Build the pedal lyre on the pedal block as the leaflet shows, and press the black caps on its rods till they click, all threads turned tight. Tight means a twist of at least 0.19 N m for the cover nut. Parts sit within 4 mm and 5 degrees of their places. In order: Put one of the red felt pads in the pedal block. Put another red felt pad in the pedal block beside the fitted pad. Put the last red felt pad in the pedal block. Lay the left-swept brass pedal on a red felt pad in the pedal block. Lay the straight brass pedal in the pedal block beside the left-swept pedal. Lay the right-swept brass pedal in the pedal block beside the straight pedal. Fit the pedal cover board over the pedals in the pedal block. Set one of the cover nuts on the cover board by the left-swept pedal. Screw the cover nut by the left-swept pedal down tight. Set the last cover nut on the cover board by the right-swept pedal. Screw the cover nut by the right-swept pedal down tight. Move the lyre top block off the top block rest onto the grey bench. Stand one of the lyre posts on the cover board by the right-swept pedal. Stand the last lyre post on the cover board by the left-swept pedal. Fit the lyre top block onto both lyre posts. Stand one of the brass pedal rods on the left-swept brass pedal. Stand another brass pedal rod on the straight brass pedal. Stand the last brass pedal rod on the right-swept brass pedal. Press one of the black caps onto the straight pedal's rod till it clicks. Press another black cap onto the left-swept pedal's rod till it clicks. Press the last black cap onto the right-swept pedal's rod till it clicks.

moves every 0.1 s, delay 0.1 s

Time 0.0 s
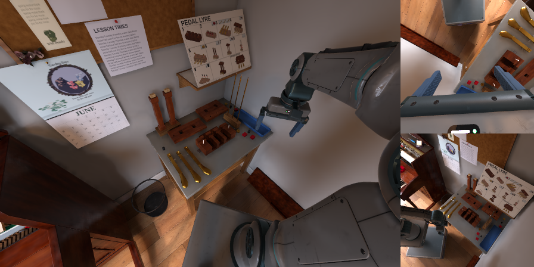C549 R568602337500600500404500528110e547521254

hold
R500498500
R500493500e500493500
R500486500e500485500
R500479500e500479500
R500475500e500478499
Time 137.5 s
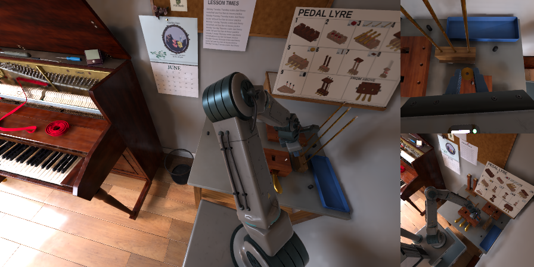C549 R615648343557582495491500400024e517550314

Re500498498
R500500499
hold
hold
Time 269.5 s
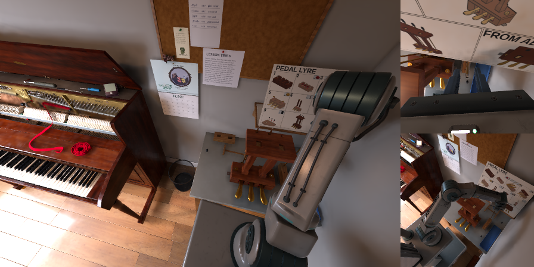C549 R639641363500599516600499505029e574544307

R499506500
R500502500
hold
hold
R500499500500500500471
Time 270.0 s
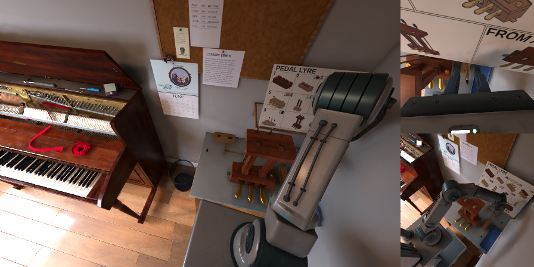C549 R639643363500599516600499505029e575545308

hold
R500500500
hold
hold
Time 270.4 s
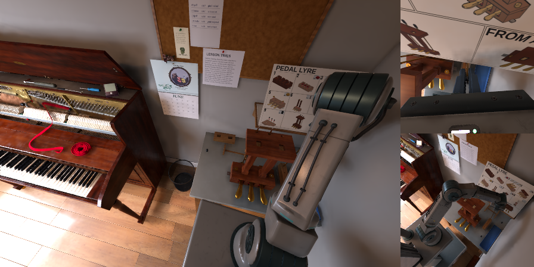C549 R639643363500599516600499505005e575545308

hold
R500492500
R500484500
R499475499
R499471499
R498467499
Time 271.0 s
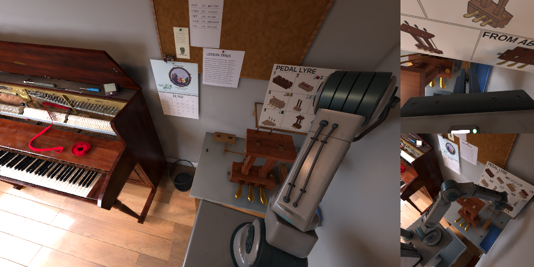C549 R639638363500599516600499505005e573544307

R497465498
R491459497
R485453496499500500500
R481449495499500499500
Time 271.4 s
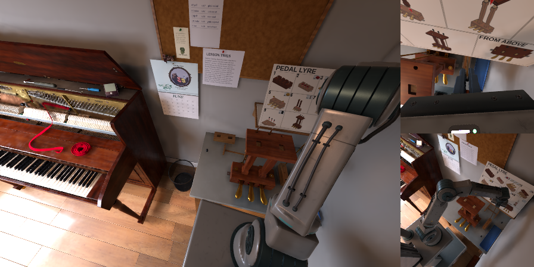C549 R637623362500599516600499505005e570539302

R480448495499500499500
R480448496499500498500
R480448496499499497500
R481448497499499496500
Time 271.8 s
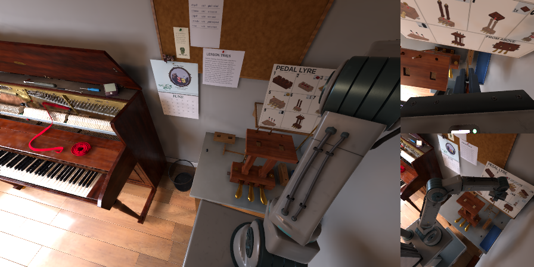C549 R629602360502599514600497505005e563532294

R482447497499499496500
R483446498499499496500
R483447499499499496500
R482447499499499496500
